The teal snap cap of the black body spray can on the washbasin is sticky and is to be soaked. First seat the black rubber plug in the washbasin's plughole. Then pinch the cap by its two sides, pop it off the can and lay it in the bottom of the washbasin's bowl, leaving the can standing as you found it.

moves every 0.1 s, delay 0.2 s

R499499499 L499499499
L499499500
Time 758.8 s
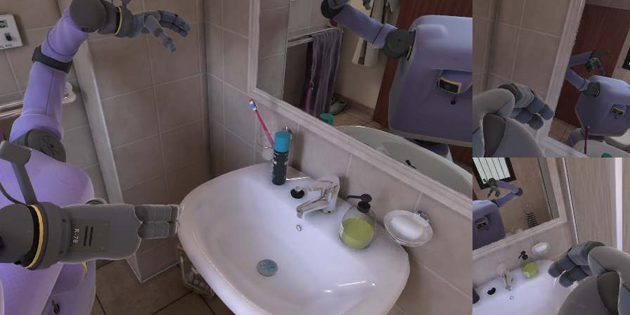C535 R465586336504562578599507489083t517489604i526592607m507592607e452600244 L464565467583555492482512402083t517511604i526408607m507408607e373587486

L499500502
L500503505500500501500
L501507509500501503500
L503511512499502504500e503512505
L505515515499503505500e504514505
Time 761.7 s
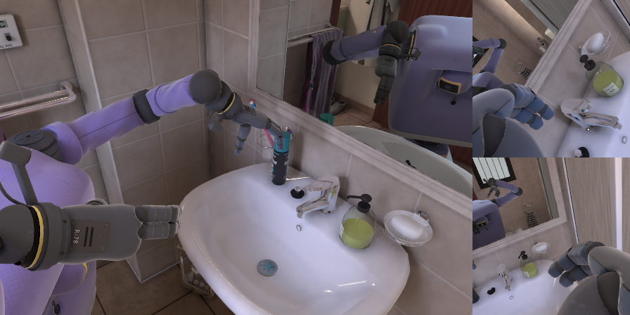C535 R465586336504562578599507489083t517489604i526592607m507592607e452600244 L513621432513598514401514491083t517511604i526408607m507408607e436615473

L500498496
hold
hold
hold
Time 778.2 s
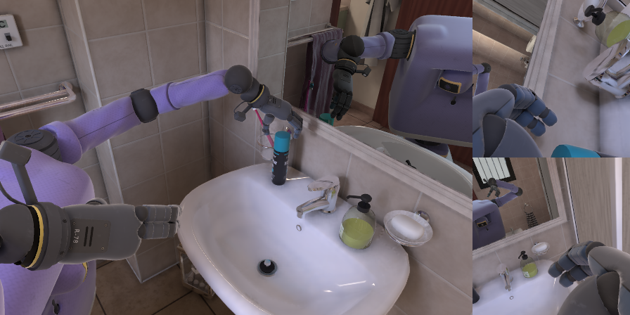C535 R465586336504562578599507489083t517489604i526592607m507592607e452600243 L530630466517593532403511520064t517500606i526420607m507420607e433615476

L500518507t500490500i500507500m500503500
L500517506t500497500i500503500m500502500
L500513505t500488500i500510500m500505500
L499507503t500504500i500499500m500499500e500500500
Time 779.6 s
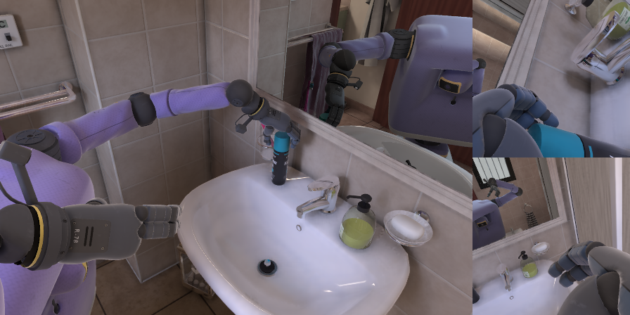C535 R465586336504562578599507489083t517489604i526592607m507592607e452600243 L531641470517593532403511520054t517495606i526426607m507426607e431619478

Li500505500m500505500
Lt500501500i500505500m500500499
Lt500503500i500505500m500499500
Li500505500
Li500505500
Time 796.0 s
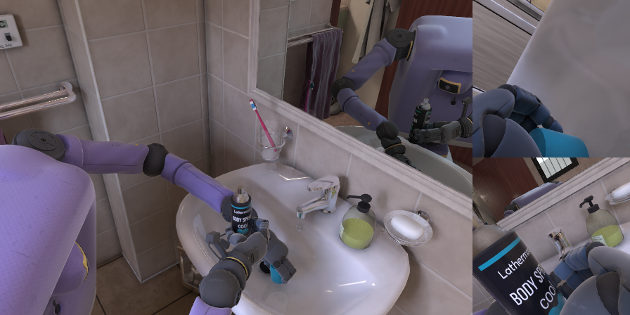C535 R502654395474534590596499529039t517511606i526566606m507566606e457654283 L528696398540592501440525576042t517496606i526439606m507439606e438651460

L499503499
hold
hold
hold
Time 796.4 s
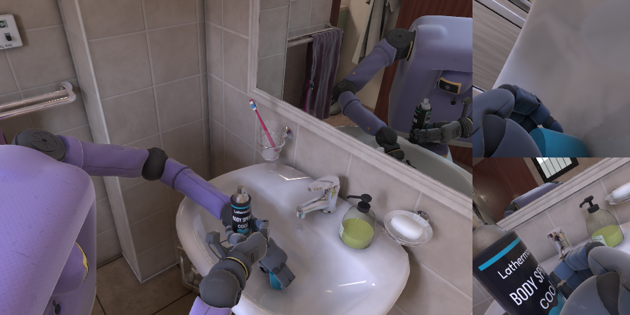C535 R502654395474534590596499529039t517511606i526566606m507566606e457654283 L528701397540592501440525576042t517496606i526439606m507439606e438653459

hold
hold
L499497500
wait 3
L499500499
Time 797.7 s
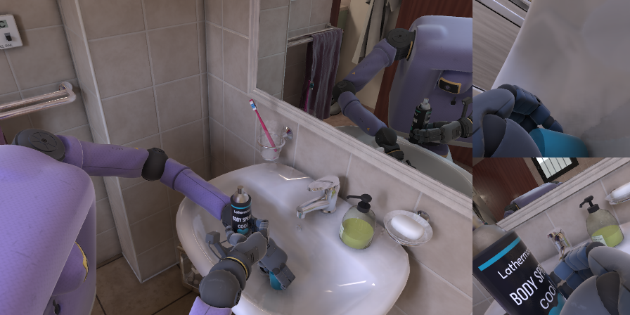C535 R502654395474534590596499529039t517511606i526566606m507566606e457654283 L528701398540592501440525576042t516496606i526439606m507439606e438653459

Lt500503500i500497500m500497500
Lt500504500i500495500m500495500
Rt499528493i500482495
hold
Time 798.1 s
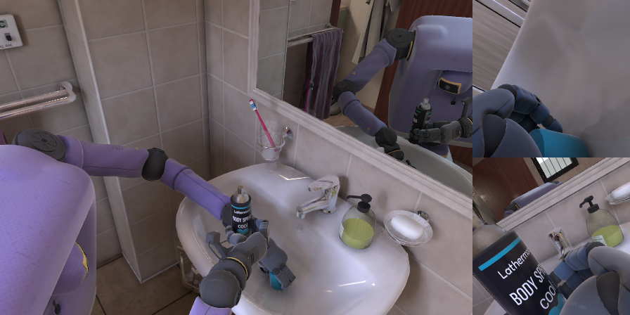C535 R502654395474534590596499529039t517511606i526566606m507566606e457654283 L528701398540592501440525576047t516499606i526436606m507436606e438653459

L499495500
L499489500t501503500
L499479501t501503499
L499471502500501500500t500498500i500493500m500493500
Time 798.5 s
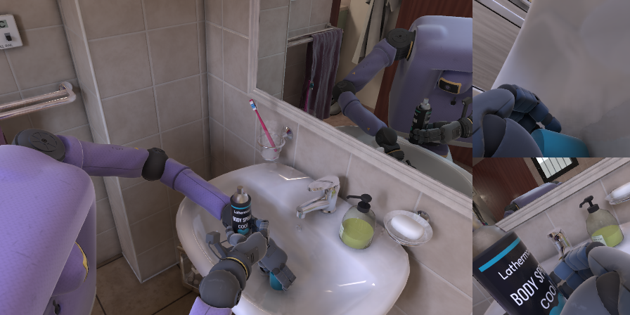C535 R502654395474534590596499529039t516511606i526566607m507566607e457654283 L528701397540592501440525576052t516501606i526433606m507433606e438653459

L501463505501503500500t500493500
L503457509501505500500t500492500e507473509
L504452512502507500500i500497500m500497500
L502449512502509500500t500505500i500491500m500491500
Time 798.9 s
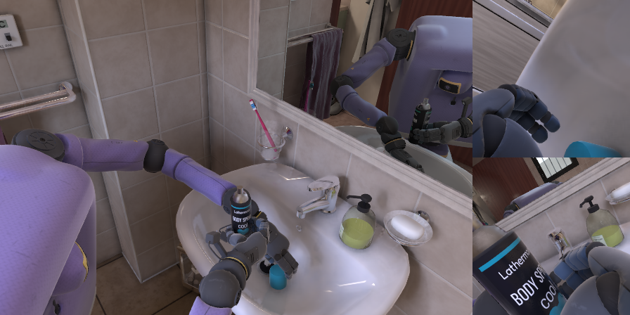C535 R502654395474534590596499529039t516511606i526566607m507566607e457654283 L528688399540592501442525578055t517499606i526428607m507428607e439648462

L498448509502510500500
L495447506502510500500
L492446501502509500500i500497500m500497500
Rt501527493i500481494 L489446498502509500500
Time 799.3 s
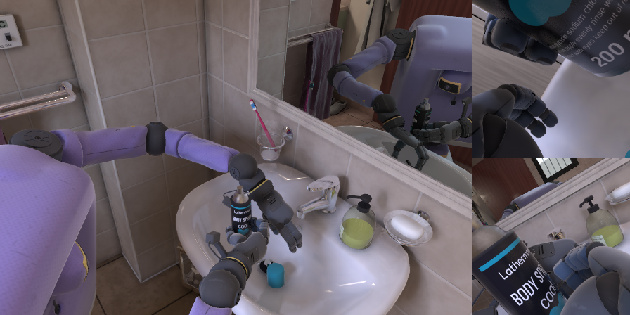C535 R502654395474534590596499529039t516511606i526566607m507566607e457654283 L529666404540592498452523585065t517501606i526420607m507420607e440636466

L487446497503510500500e506476499
L487445497503510500500e507474497
L487446497502509501500e507476495
L485448496502509501500e508478493
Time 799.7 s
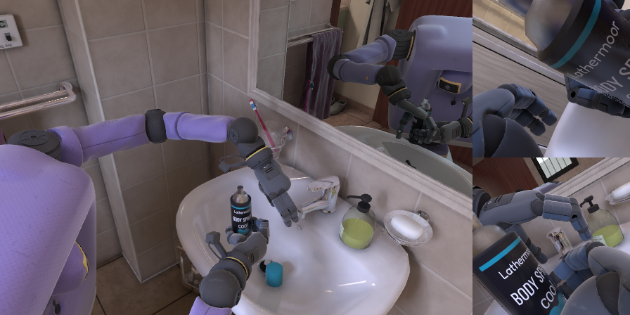C535 R502654395474534590596499529039t516511605i526566607m507566607e457654283 L525644404540592496465519592068t517502606i526418607m507418607e442627467

L481454494502510500500e505481495
L474463493502510500500
L465474491503509500500
L458484490503509500500
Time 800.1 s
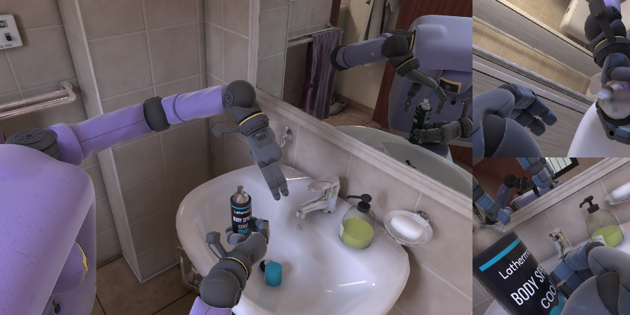C535 R502654395474534590596499529039t516511605i526566607m507566607e457653283 L518623402538592493478517596069t517502606i526418607m507418607e444617466

L457493489502508500500
L461498490501507501500
L471499492501505501500
L481499494501503501500
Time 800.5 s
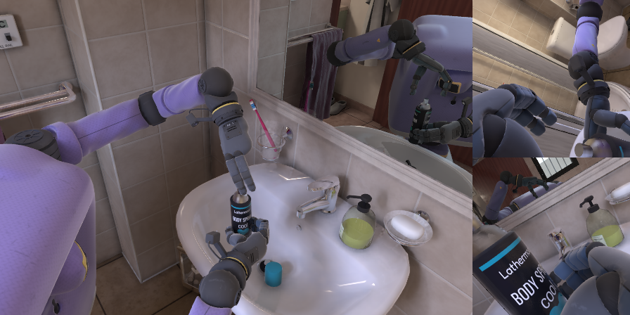C535 R502654395474534590596499529039t516511605i526566607m507566607e457653283 L501617398537592491491513599069t517502606i526418607m507418607e440614470

L490499497
L496499498500501500500
hold
Rt502527494
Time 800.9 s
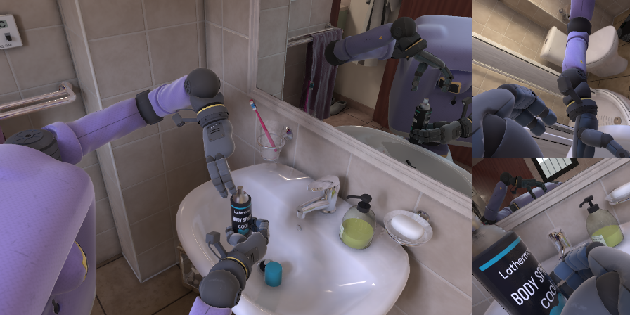C535 R502654395474534590596499529039t516511605i526566607m507566607e457653283 L494618396536593490494512599069t517502606i526418607m507418607e438614472

Lt500497500i500503500m500503500
L500502499t500495501i500504500m500502500e500499500
L502506499t500497500i500502500m500502500
L504511500t500494500i500505500m500502500
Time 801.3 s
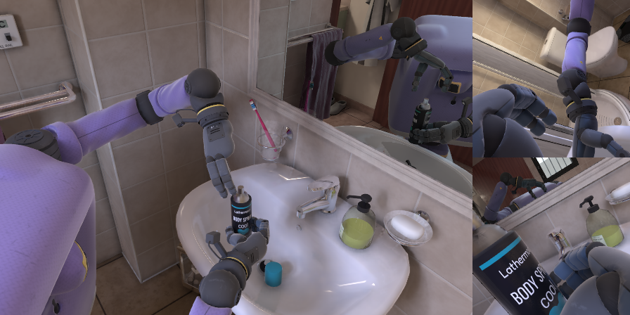C535 R502654395474534590596499529039t517511605i526566607m507566607e457653283 L494618396536593490495512599066t517501606i526419607m507419607e438615472

L506517500t500485500i500511499m500506500
L508522500499500500500t500501500i500502500m500501500
L509524500t500504499i500498500m500498500
L508523500i500495500m500495500
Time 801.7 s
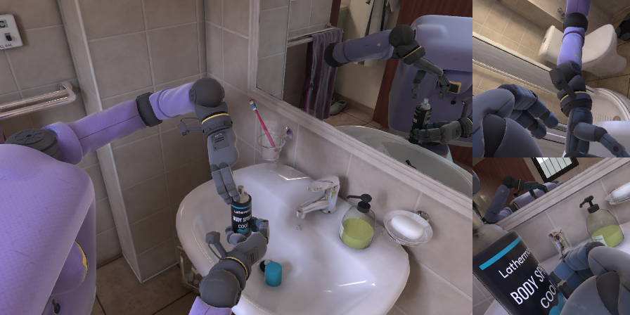C535 R502654395474534590596499529039t517511605i526566607m507566607e457653283 L497624396536593490495513599051t517492607i526425607m507425607e438616472

L507519499
L505513499
L502508499
L500503499
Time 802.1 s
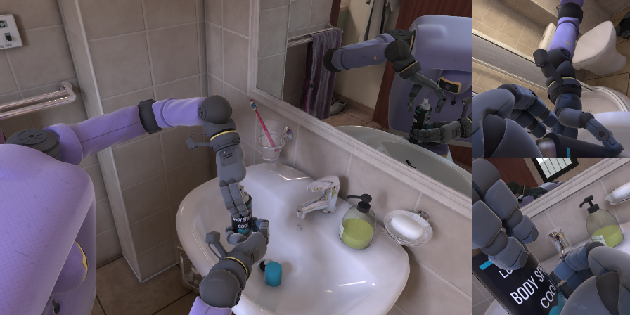C535 R502654395474534590596499529039t517511605i526566607m507566607e457653283 L501634397536593489495513599061t517498606i526421607m507421607e437621472

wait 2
Lt500494500i500505500m500505500
hold
Lt500494500i500505500m500505500
Lt500495500i500505500m500505500
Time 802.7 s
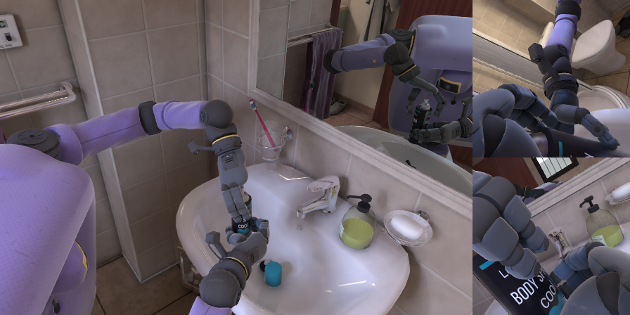C535 R502654395474534590596499529039t517511605i526566607m507566607e457653283 L501636397536593490495513599061t517498605i526422607m507422607e437623472

Lt500495500i500505500m500505500
Lt500495500i500505500m500505500
Lt499500500i500505500m500505500
Lt500501500i500505500m500505500
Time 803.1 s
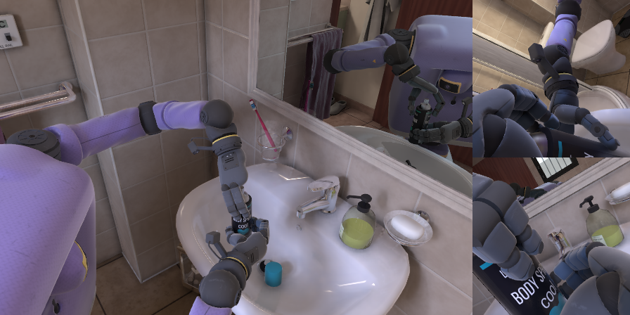C535 R502654395474534590596499529039t517511605i526566607m507566607e457653283 L501636397536593489495513599047t517491605i526428607m507428607e437623472

Li500505500m500505500
Li500505500m500500499
Li500505500m500499500
Li500505500
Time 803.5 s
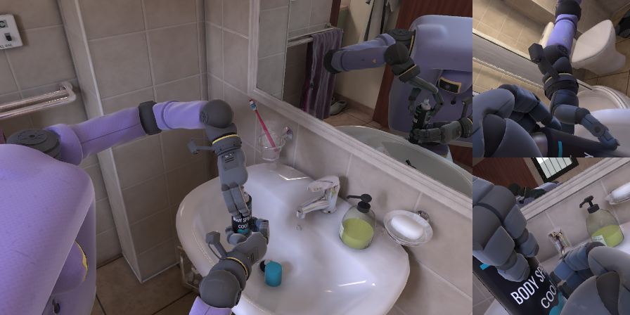C535 R502654395474534590596499529039t517511605i526566607m507566607e457653283 L501636397536593489495513599043t517492605i526433607m507433607e437623472

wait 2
Li500506500
hold
Li500503500
Lt500489499i500507498m500504499
Lt501478497i500513496m500508498
Lt502471495i500519494m500511497
Li500518494
Lt502472494i500519493m500511497
hold
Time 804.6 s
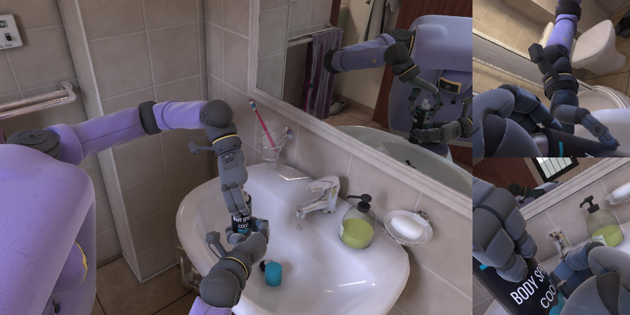C535 R502654395474534590596499529039t517511605i526566607m507566607e457653283 L501636397536593489495513599039t517490605i526436606m507436607e437623472

hold
Rt500514498i500490498m500495499
Rt501500500i500501500m500501500
Rt500498500i500502500m500502500
Rt500496500i500504500m500504500
Rt500493500i500508500m500508500
Rt500495500i500506500m500508500
Rt500498500m500505500
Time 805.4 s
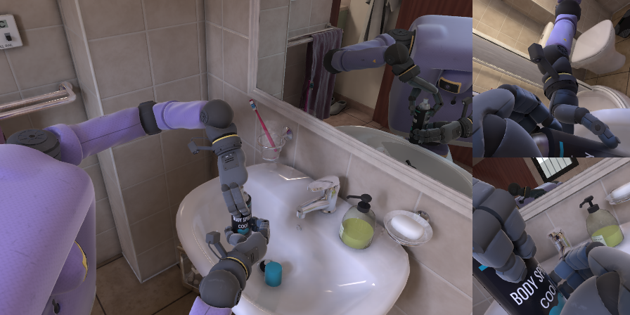C535 R502654395474534590596499529044t517508605i526568607m507568607e457653283 L501636397536593490495513599038t517490606i526436606m507436606e437623472

Rt500501500m500501500
R499499497t500493500i500509500m500509500
R500498494
R502498488
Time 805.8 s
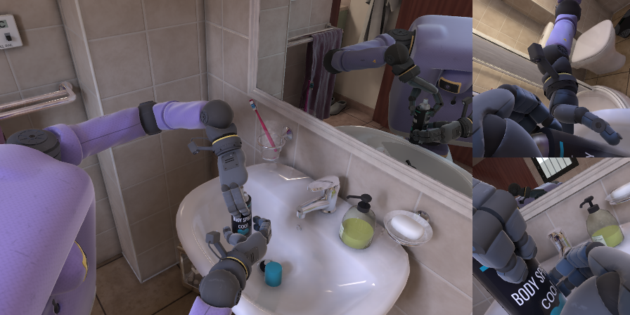C535 R502654395474534590596499529055t517504605i526575607m507575607e457653283 L501636397536593490495513599038t517490606i526436606m507436606e437623472

R503497482
R505497477
R506497473
R507497472
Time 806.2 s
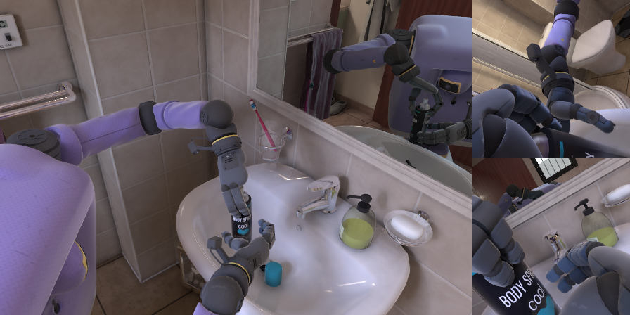C535 R503654390474534590596499528070t517497605i526583607m507583607e457652279 L501636397536593489495513599038t517490606i526436606m507436606e437623472

R506496475
R504496481
R502498487
R500498492
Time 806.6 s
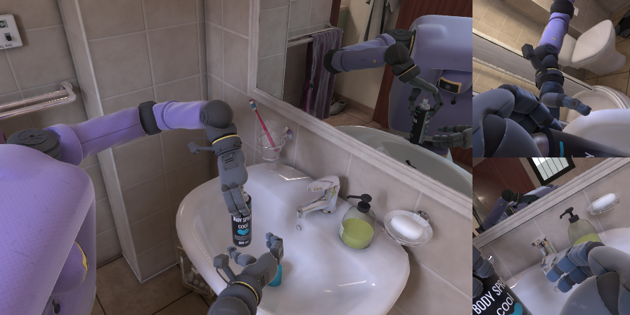C535 R506653379474534590596499528071t517497605i526583607m507583607e457650270 L501636397536593489495513599038t517490606i526436606m507436606e437623472

R499498496
hold
hold
L500499505500497500500
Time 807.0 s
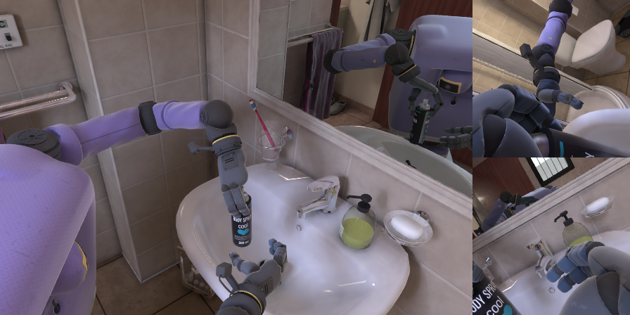C535 R507653376474534590596499528071t517497605i526583607m507583607e457649267 L501636397536593490495513599038t517490606i526436606m507436606e437623472

L502499512500493500500
L504500522500488500500
L506500531500484501500e485495513
Re502497500 L508501540500479501500
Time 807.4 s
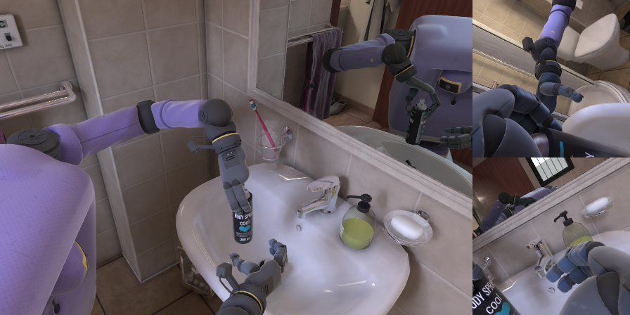C535 R507653375474534590596499528071t517497605i526583607m507583607e457649267 L502636401536593492488513598038t517490606i526436606m507436606e436623473

L510502546501476501500
L510502548501475501500
L511502548501474501500
L511501548501474501500
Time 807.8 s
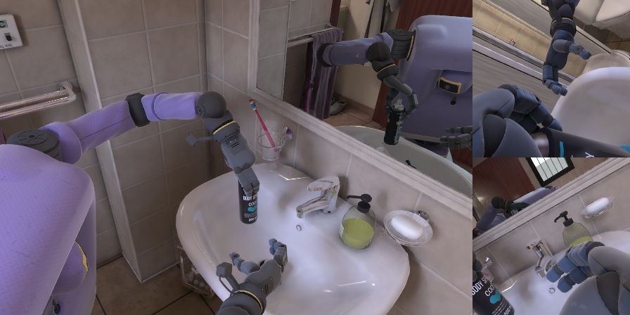C535 R507653376474534590596499528071t517497605i526583607m507583607e457648266 L506637419536593504458512590038t517490606i526436606m507436606e427621480

L511502547501475501500
L512502547501475501500
L514502546501475501500
L518504543500475501500
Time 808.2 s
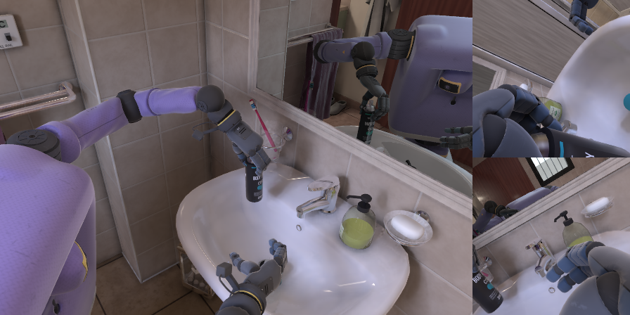C535 R507653376474534590596499528071t517497605i526583607m507583607e457648266 L511639441530594517427511568038t517490606i526436606m507436606e420620484

L523507539500475501500
L528509533501478501500e521500489
L530510528501482501500
L527510522501487500500
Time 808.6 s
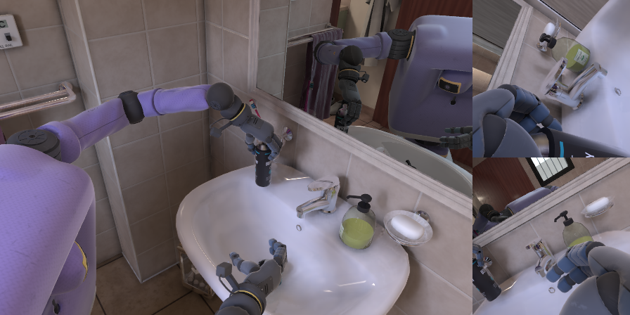C535 R507653376474534590596499528071t517497605i526583607m507583607e457648267 L520642460519595526407509536038t517490606i526436606m507436606e422620483

L522511516501492500500
L514510510
L508509505
L503507501
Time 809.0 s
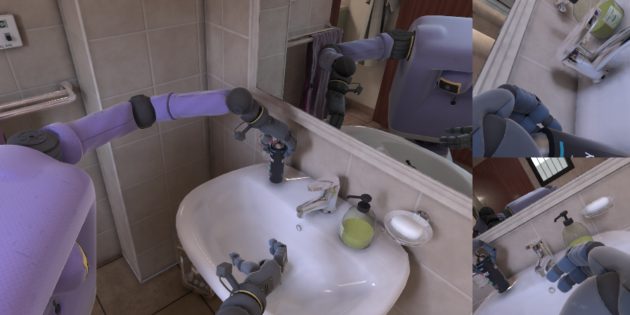C535 R507653376474534590596499528071t517497605i526583607m507583607e457648266 L531648469513594530402508520038t517490606i526436606m507436606e430621478

L500504499
hold
hold
hold
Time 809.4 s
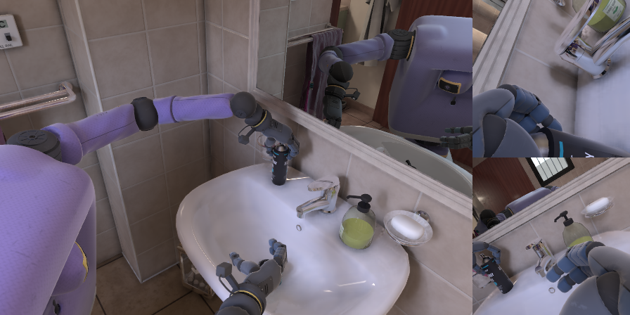C535 R507653376474534590596499528071t517497605i526583607m507583607e457648266 L532651470514594530402508520038t517490606i526436606m507436606e432622477

Lt500486498i500510498m500505499
Lt501500500i500501500m500501500
Lt500502500i500498500m500498500
Lt500504500i500496500m500496500
Lt500508500i500489500m500489500
Lt500507500i500489500m500488500
Lt500502500i500492500
Li500498500m500497500
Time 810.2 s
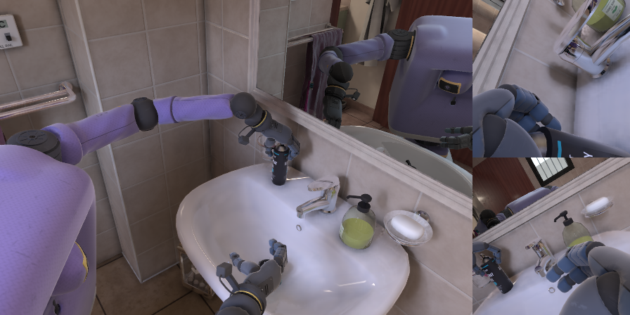C535 R507653376474534590596499528071t517497605i526583607m507583607e457648266 L532651470514594530402508520047t517494606i526431607m507431607e432622477

L499496498t500504500i500494500m500494500
L498493497
L498487495
L498480493
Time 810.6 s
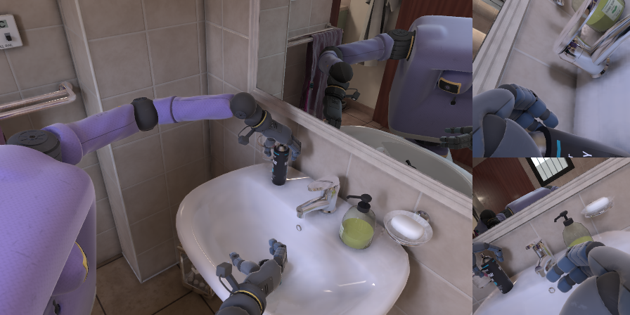C535 R507653376474534590596499528071t517497605i526583607m507583607e457648266 L532651470514594530402508520059t517497606i526423607m507423607e431622477

L497475491
L495471489
L491469486
L486470483
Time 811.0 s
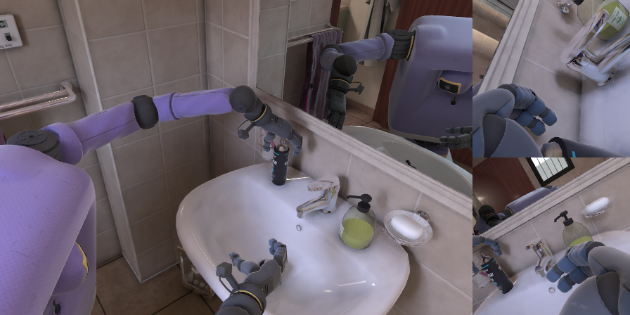C535 R507653376474534590596499528071t517497605i526583607m507583607e457648266 L532644468514594530402508520068t517502606i526418607m507418607e432620477

L480473480e496489503
L474475477
L471477477
L472481478
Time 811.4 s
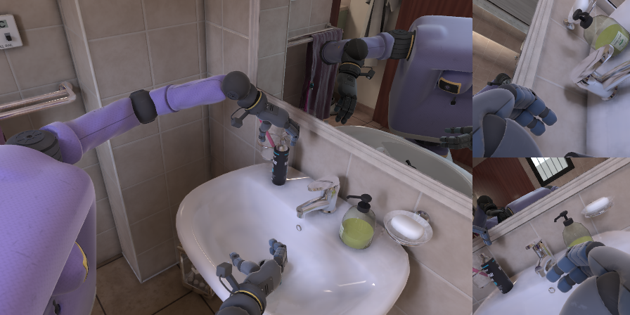C535 R507653376474534590596499528071t517497605i526583607m507583607e457648266 L527632461514594530402508520068t517502606i526418607m507418607e431616477

L477485482
L484489488
L491493493
hold
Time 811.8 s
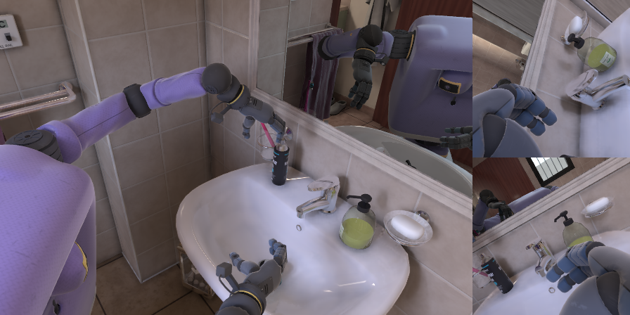C535 R507653376474534590596499528071t517497605i526583607m507583607e457648266 L516624452514594530402508520068t517502606i526418607m507418607e427613480

hold
hold
hold
hold
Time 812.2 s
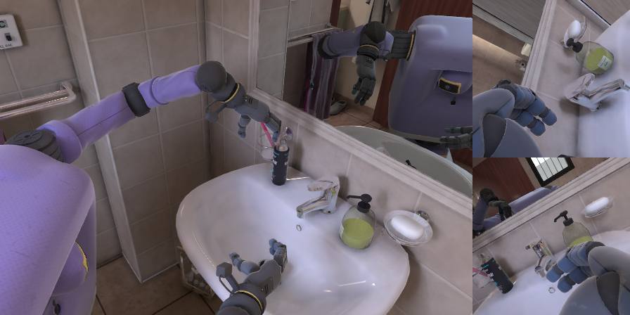C535 R507653376474534590596499528071t517497605i526583607m507583607e457648266 L514623451514594530402508520068t517502606i526418607m507418607e427613480

hold
hold
hold
hold
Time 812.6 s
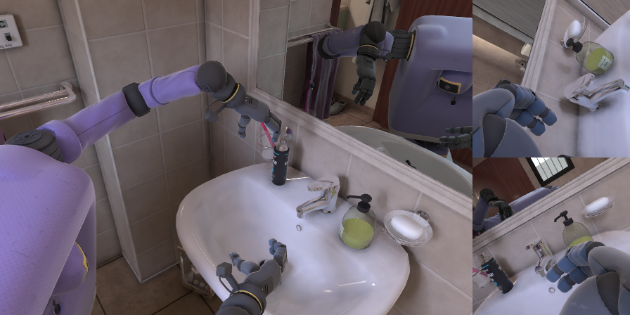C535 R507653376474534590596499528071t517497605i526583607m507583607e457648266 L514623451514594530402508520068t517502606i526418607m507418607e427613480

hold
hold
hold
hold
